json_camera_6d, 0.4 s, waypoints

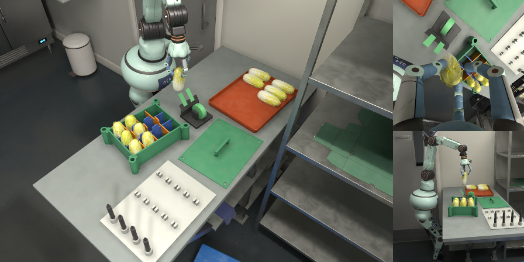R -70 -256 1364, 3 75 66, -54 56 -63, 44, tips 0 -33 147, 18 11 143, -30 18 146. Base. Camera 1152, 1 -67 -74
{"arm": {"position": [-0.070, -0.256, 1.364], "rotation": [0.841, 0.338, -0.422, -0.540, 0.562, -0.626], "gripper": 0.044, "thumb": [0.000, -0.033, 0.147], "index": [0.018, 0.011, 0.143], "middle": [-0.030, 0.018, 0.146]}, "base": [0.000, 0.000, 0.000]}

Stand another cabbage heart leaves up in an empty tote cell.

{"arm": {"position": [-0.223, -0.204, 1.339], "rotation": [0.770, 0.381, -0.511, -0.637, 0.481, -0.602], "gripper": 0.028, "thumb": [0.000, -0.024, 0.144], "index": [0.018, 0.011, 0.144], "middle": [-0.022, 0.006, 0.142]}, "base": [0.000, 0.000, 0.000]}
